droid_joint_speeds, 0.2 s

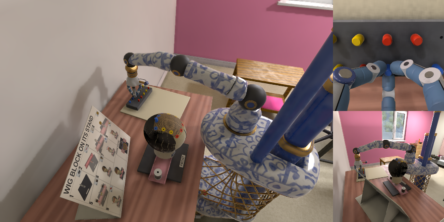R joints -11 73 -23 39 23 71 -74, 705 45 54, 0 0 -100, 33 94 0, 7, tips 0 -12 146, 10 6 146, -9 5 147. Torso joints 517. Base. Camera 51 697 823, 37 -59 -71, -84 -55 2

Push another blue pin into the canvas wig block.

[0.00, -0.06, 0.00, 0.00, -0.01, 0.05, 0.00, 0.91, 0.000, 0.046, -0.032, -0.054, -0.029, -0.050, 0.050, -0.032, -0.053, 0.000, 0.000, 0.000, 0.00]
